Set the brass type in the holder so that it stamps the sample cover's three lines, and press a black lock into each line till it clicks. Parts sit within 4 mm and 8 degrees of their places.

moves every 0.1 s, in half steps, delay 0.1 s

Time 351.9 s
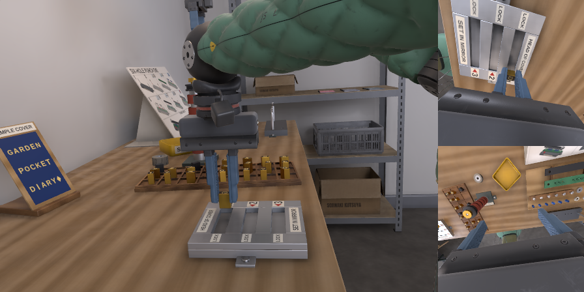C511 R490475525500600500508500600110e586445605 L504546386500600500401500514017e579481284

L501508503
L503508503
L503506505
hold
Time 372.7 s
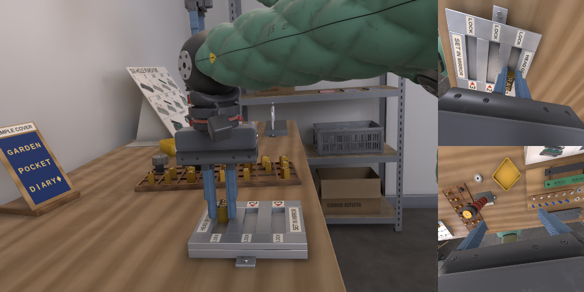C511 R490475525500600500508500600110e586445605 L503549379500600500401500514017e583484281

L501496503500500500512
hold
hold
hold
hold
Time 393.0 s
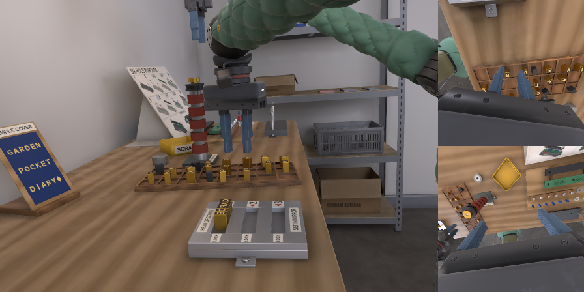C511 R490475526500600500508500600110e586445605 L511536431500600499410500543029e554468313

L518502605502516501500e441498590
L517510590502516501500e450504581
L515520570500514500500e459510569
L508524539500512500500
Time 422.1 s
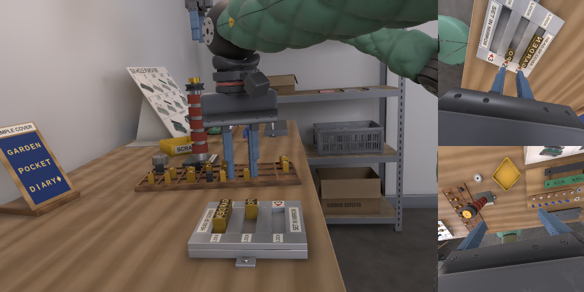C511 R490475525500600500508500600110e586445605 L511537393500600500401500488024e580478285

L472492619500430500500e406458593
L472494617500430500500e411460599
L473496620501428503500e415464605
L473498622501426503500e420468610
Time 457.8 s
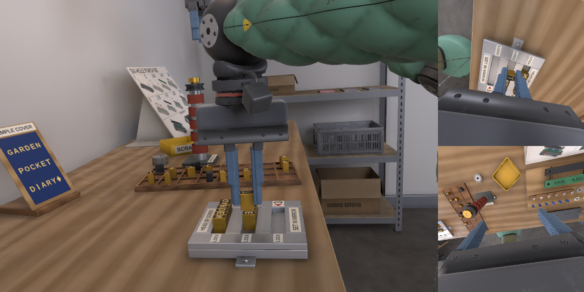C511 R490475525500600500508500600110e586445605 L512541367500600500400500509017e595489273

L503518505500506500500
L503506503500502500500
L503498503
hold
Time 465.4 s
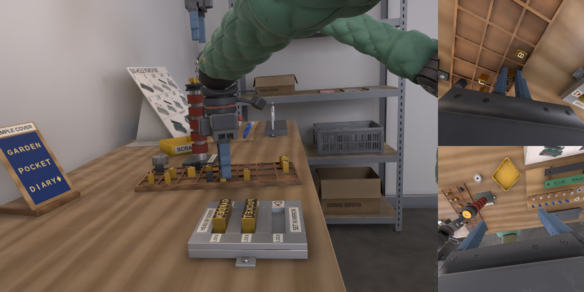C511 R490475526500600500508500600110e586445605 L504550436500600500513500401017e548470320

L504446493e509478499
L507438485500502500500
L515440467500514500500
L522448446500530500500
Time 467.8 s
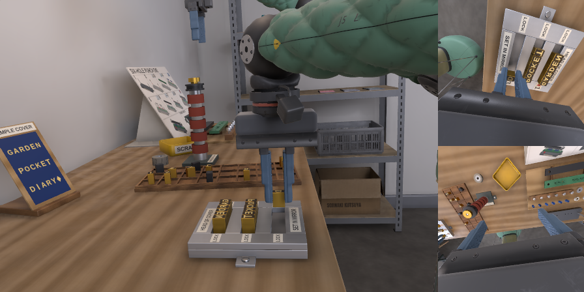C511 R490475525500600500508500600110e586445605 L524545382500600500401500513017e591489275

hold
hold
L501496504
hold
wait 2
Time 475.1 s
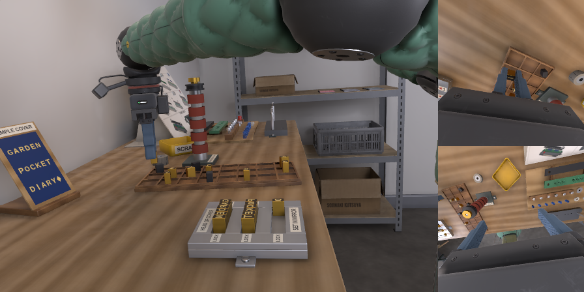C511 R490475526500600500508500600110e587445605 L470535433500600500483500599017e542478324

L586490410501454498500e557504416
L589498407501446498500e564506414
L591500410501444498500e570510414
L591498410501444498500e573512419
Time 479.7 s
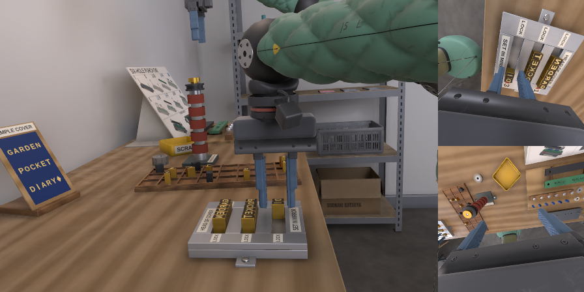C511 R490475525500600500508500600110e586445605 L523545380500600501401500513029e592490274

L453454560500454500500
L436470580500438500500
L426486591500426500500
L425494593500420500500e399460589
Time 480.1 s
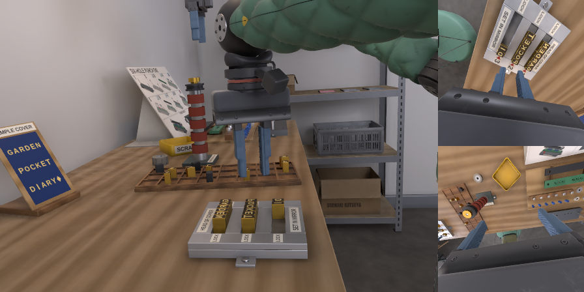C511 R490475525500600500508500600110e586445604 L512536395500600501403500474024e574480288

L427496594500420500500e404462593
L425494595499418502500e407470598
L425496595499418502500e412474602
L425498595500418500500e420476604
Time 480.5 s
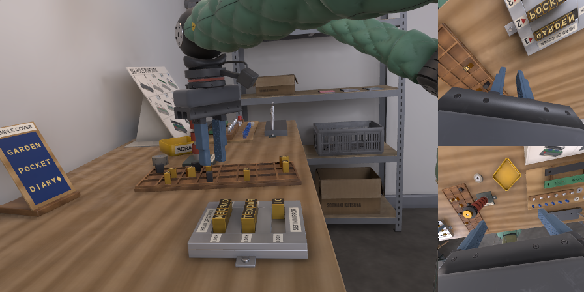C511 R490475525500600500508500600110e586445605 L495536415500600500435500424024e556472308

L428500590502420501500e426484604
L433504583501422503500e433490600
L441510571501432503500e443496589
L455518555499450502500e455504574
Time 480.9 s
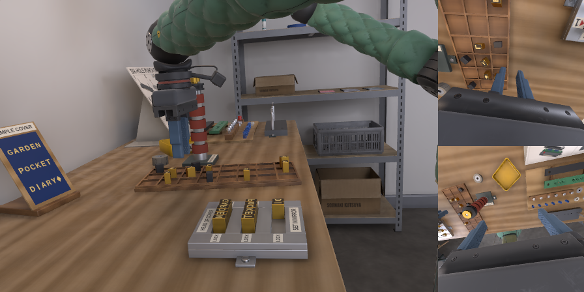C511 R490475526500600500508500600110e586445605 L481537432501600500481500402024e546468323

L475524530501470503500e471512543
L492526512501484503500
L499518497502492501500
L501510496
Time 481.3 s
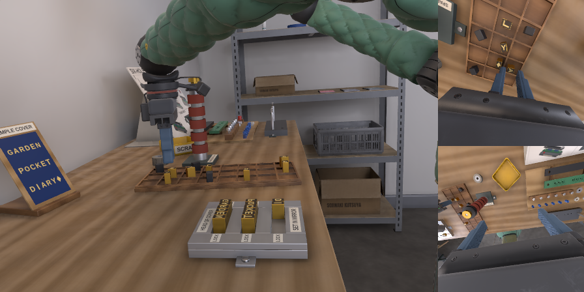C511 R490475526500600500508500600110e587445605 L475542440500600500508500400024e540468332

hold
hold
hold
hold
L503498499
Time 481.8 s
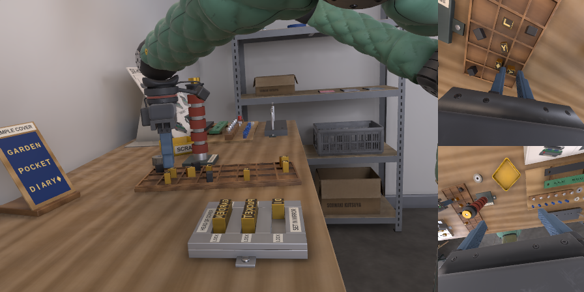C511 R490475526500600500508500600110e587445605 L474543440500600500509500400024e540469332

L503498497
L504498495
hold
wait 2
L501508498500502500500
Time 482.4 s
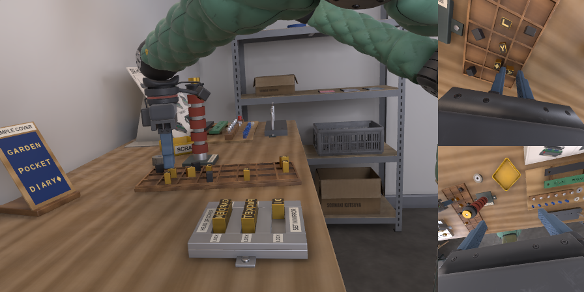C511 R490475526500600500508500600110e587445605 L475543439500600500509500400024e540469332

L501520498
L501526498500502500500
L501522498
L501514498
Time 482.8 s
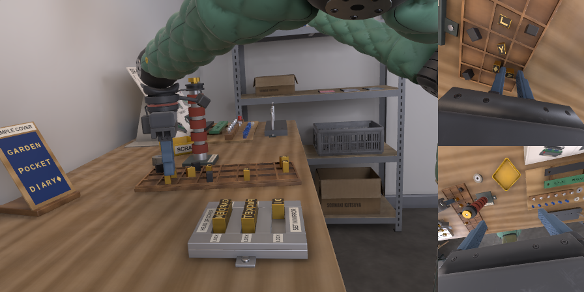C511 R490475526500600500508500600110e587445605 L474548439500600500508500400024e539472332

L503506499
L502500501
hold
L503498499500500500476
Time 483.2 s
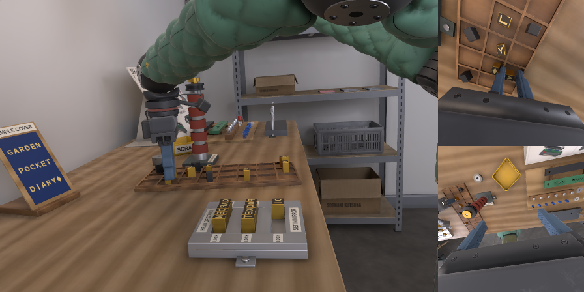C511 R490475526500600500508500600110e587445605 L474550439500600500508500400024e539473332

hold
hold
hold
hold
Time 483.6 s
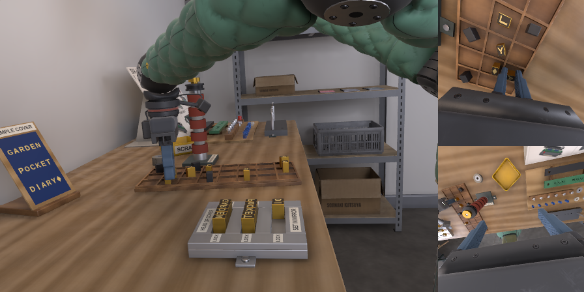C511 R490475526500600500508500600110e587445605 L475550439500600500508500400017e539473332

hold
L501482498
L503464497e499488510
L509442490
L520430477499502502500
L537434451500514500500
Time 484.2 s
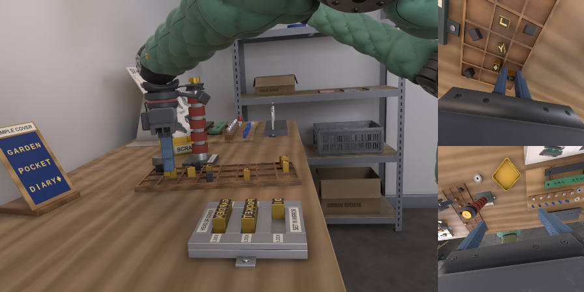C511 R490475526500600500508500600110e587445605 L475541438500600500507500400017e542468329

L555452430500530500500e541494438
L567470412500548500500
L572486410498562499500
L573496406499572497500
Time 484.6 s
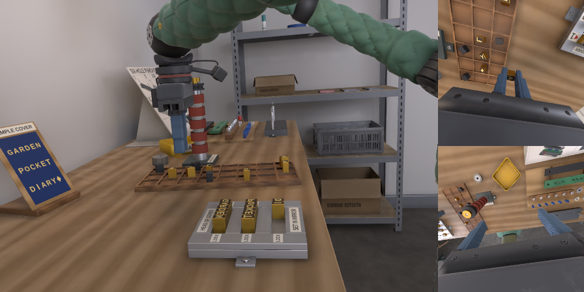C511 R490475526500600500508500600110e587445605 L485533425499600500487500401017e551467317

L571500405499578497500e563532416
L571500405498580499500
L573498406498582499500
L573498406499580497500
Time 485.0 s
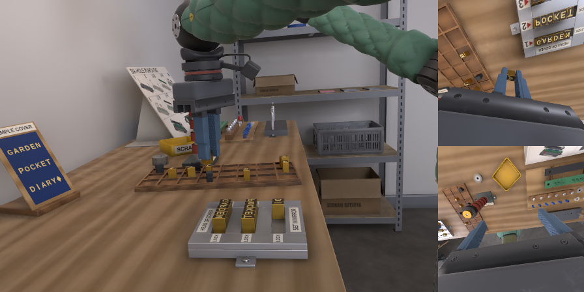C511 R490475525500600500508500600110e586445605 L502533402499600500430499428017e571476292

L570500409499580497500e577540431
L567506410500582500500e583542434
L563514417500578500500e577544445
L552528437498564499500e560540459
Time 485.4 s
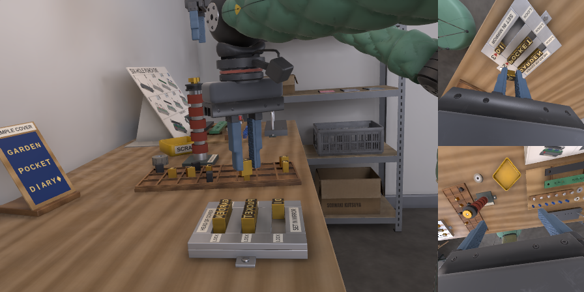C511 R490475525500600500508500600110e586445605 L515534385500600500404500473017e585482280

L536540459498550499500e538532475
L518538483498532499500
L509532499500518500500
L503518505
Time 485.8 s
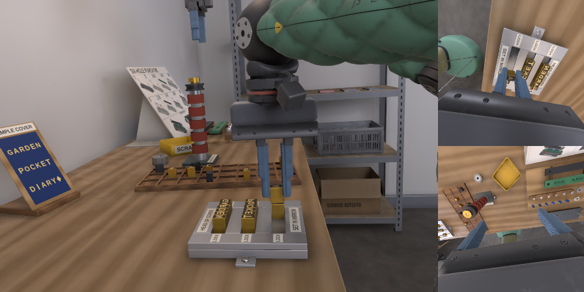C511 R490475525500600500508500600110e586445605 L522541375500600500401500511017e596490273

L503506503
L503500503
hold
hold
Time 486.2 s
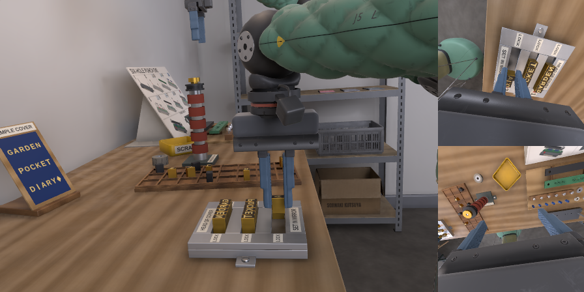C511 R490475525500600500508500600110e586445605 L523545375500600500401500514017e596491272

hold
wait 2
L503496505
hold
hold
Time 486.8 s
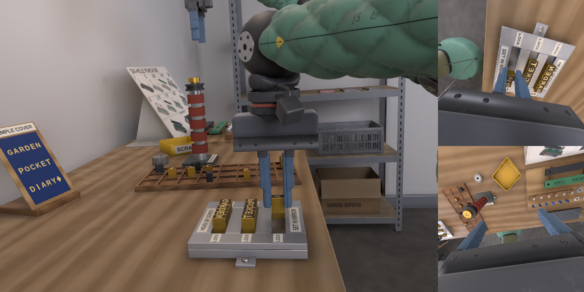C511 R490475525500600500508500600110e586445605 L523545376500600500401500514017e596491273

hold
L501498503
L503502505
L502506507
L503508505
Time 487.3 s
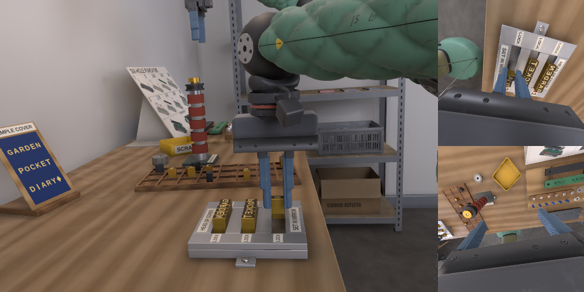C511 R490475525500600500508500600110e586445605 L523545376500600500401500514017e595491273

L501508503
L501508503
L503508503
L503504503
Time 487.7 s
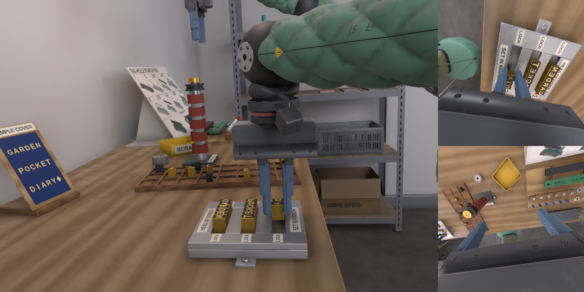C511 R490475525500600500508500600110e586445605 L523548377500600500401500514017e595491273

hold
L501498503
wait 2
L504496501500500500512
hold
L501496503
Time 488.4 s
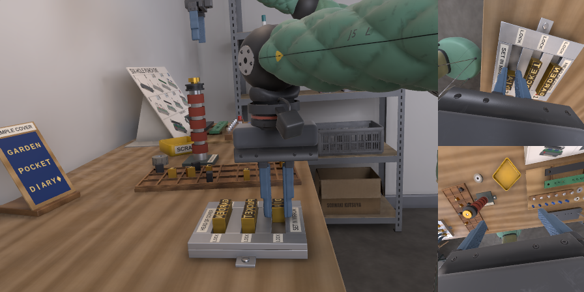C511 R490475525500600500508500600110e586445605 L523549377500600500401500514017e595492273

hold
hold
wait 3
L502482501
L503464505
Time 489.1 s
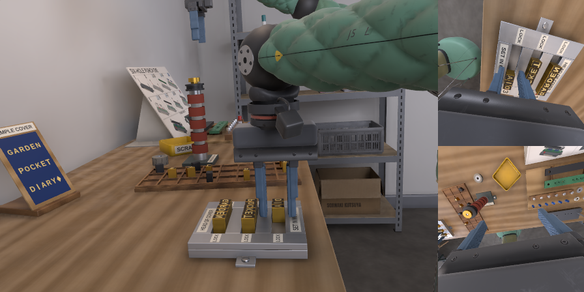C511 R490475525500600500508500600110e586445605 L523548377500600500401500514029e594492273

L507448523500494500500e478472516
L511442550500490500500
L515452583498486499500
L519472609498486499500
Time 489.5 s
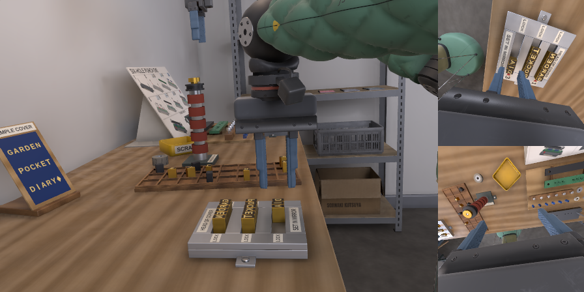C511 R490475525500600500508500600110e586445605 L524538384500600500400500509029e591487275

L521488623500486500500e405458572
L524494632502486501500e401454583
L526494633502484501500e402456592
L526496633502484501500e404458601
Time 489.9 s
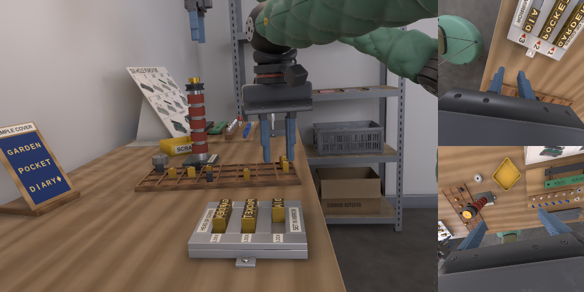C511 R490475525500600500508500600110e586445605 L528536410500600500400500498029e573477289

L525496630500486500500e406464606
L523498630500486500500e408470613
L521502627502486501500e418472614
L522504619502486501500e428478611
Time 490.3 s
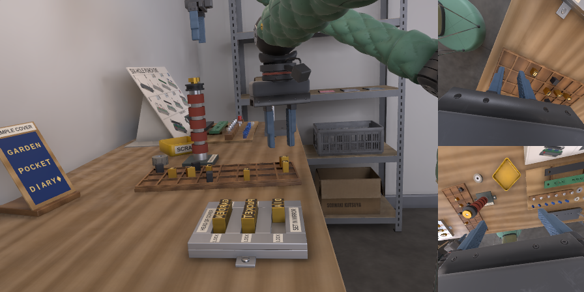C511 R490475526500600500508500600110e586445605 L533536438500600499401500486029e554468312

L520510599502486501500e441488596
L516518575502486501500e454500575
L508524540502488501500e470510545
L504526514503490499500e483518520
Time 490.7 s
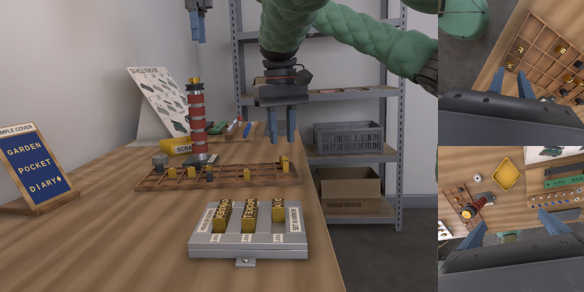C511 R490475526500600500508500600110e586445605 L537540459500600499403499475029e541463335

L503518499
L503508497
L503502499
hold
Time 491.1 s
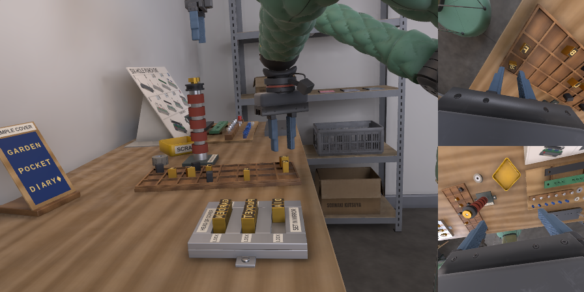C511 R490475526500600500508500600110e586444605 L537543459500600500404500473029e540465335

hold
hold
hold
hold
L501498496
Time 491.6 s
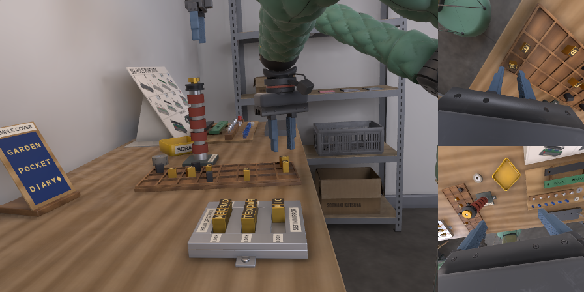C511 R490475526500600500508500600110e586445605 L537543459500600500404500473029e540465335

L502498494
L502498494
hold
hold
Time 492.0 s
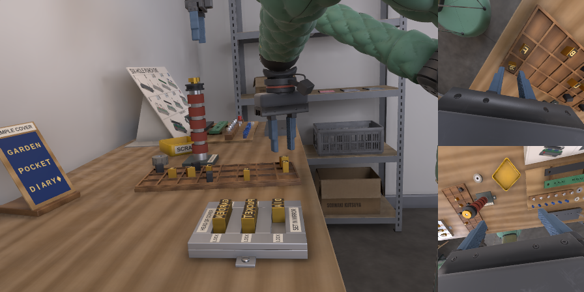C511 R490475526500600500508500600110e586445605 L537544458500600500404500473029e540465334

L503508499
L503520499
L501524496
L501522498
L501514498
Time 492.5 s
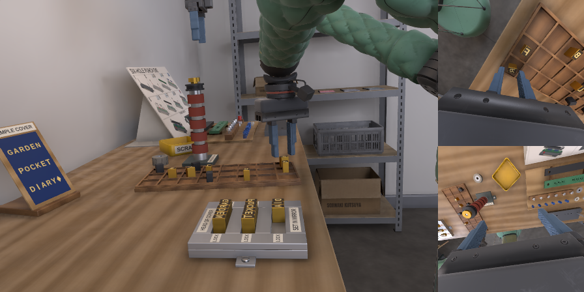C511 R490475526500600500508500600110e586445605 L537547458500600500404500473029e540467335

L503508499
hold
hold
L501496498499500502471
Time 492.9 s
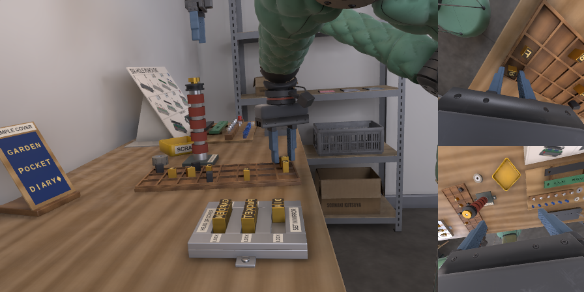C511 R490475526500600500508500600110e586445605 L537550458500600500404500473029e539469335

hold
L503498499500500500500
hold
hold
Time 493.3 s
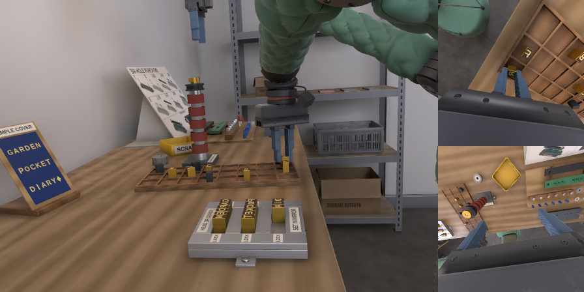C511 R490475526500600500508500600110e586445605 L537550458500600500404500473017e539468335

hold
L501484498
L501466496
L501448490e514480490
L501438479500498500500e521476480
L497442459500486500500e530482461
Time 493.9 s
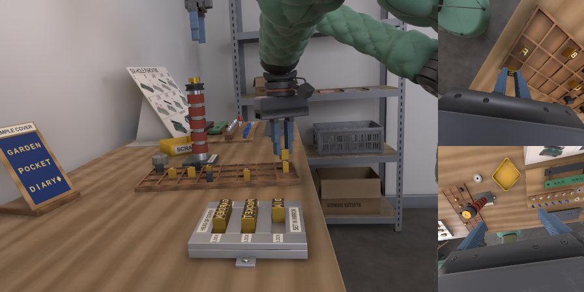C511 R490475526500600500508500600110e586445605 L537544457500600500404500473017e541465334

L491452438500470500500
L488466420500452500500
L488480414500438500500
L488490416500428500500e549502434
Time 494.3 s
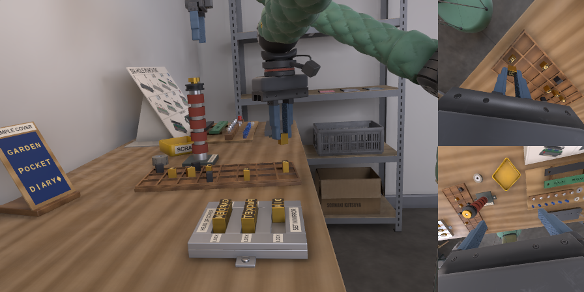C511 R490475526500600500508500600110e586445605 L535534445500600500411500453017e550462321

L488494416500420500500e553502435
L488496414500418500500e555508436
L490498415498420499500e552514439
L488496414498418499500e553512442
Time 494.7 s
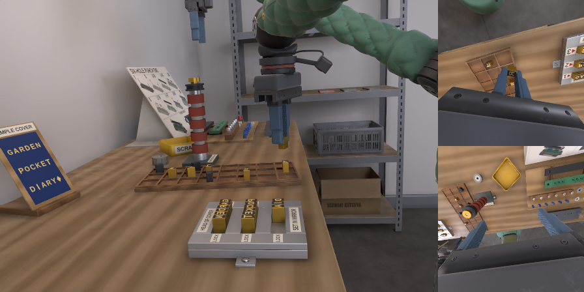C511 R490475526500600500508500600110e586445605 L532533428500600500450500413017e562462306

L486496413500418500500e554516444
L488496416500418500500e553520448
L488498414500416500500e552526450
L488498416499418502500e551526454
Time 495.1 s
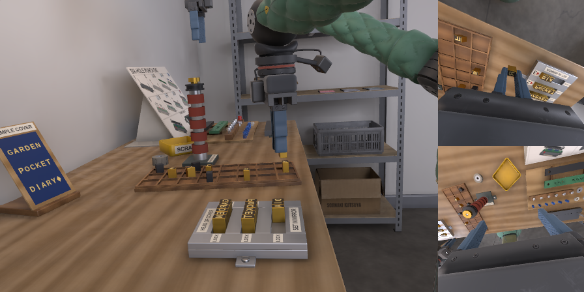C511 R490475525500600500508500600110e586445605 L529533409500600500509500400017e575465292

L488498416497418501500e550524455
L488498416500416500500e551524460
L488500416500418500500e548528463
L489506418500418500500e544530468
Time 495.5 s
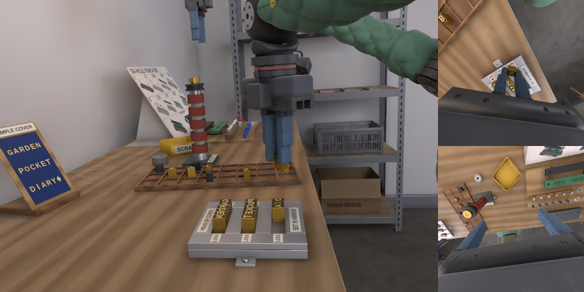C511 R490475525500600500508500600110e586445605 L525533388500600501571500429017e592473279

L489516425498420499500e537534470
L492526441498436499500e526528479
L495536458499452502500e514522490
L497536482499468502500
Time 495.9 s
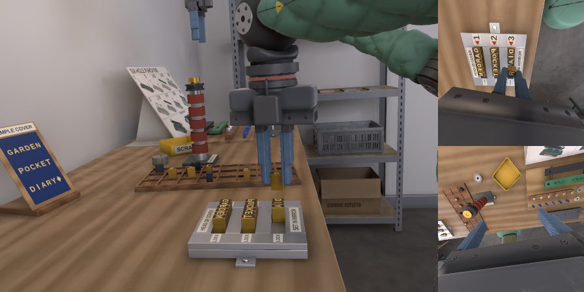C511 R490475525500600500508500600110e586445605 L523537375501600500596500470017e599478274

L501528498500482500500
L503516505
L503508505
hold
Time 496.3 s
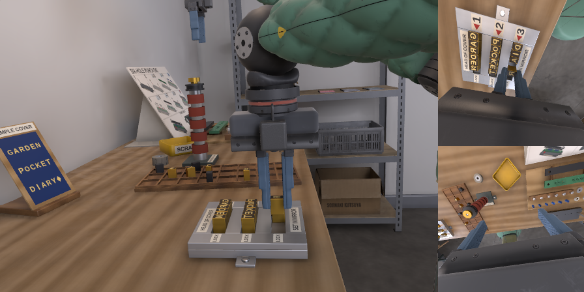C511 R490475525500600500508500600110e586445605 L522544372500600500599500486017e600481273

hold
hold
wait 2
L503496503
L502496507
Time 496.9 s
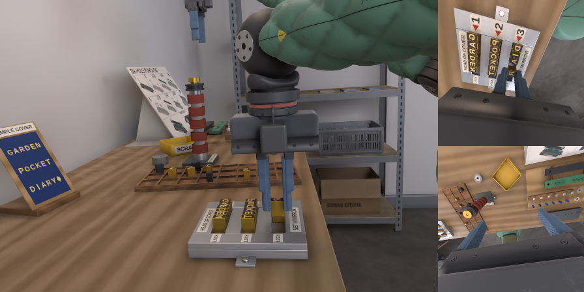C511 R490475525500600500508500600110e586445605 L522544372500600500599500486017e600481273

hold
hold
hold
L504498501
L503502503
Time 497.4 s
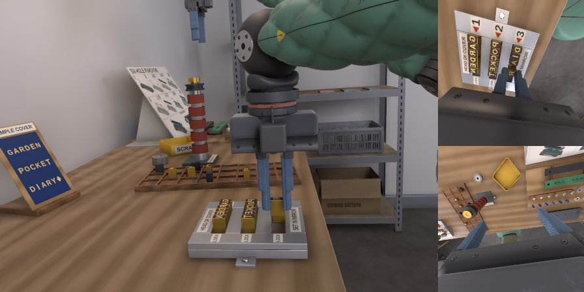C511 R490475525500600500508500600110e586445605 L522544373500600500599500486017e599481273

L502506507
L502506507
L503506505
L503508503
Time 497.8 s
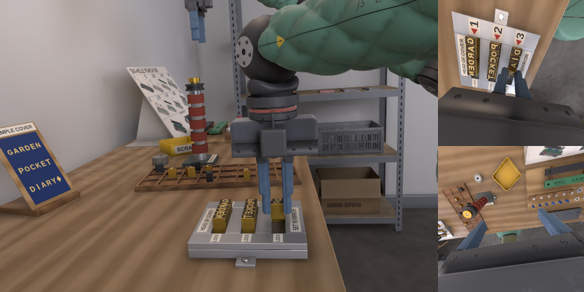C511 R490475525500600500508500600110e586445605 L522546374500600500599500486017e598481273

L503508503
L501508503
hold
hold
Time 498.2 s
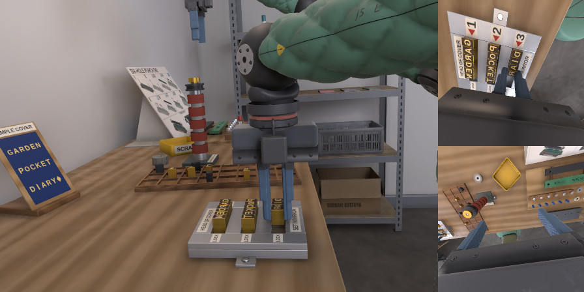C511 R490475525500600500508500600110e586445605 L522549374500600500599500486017e598481273

hold
L502496501499500502512
hold
hold
hold
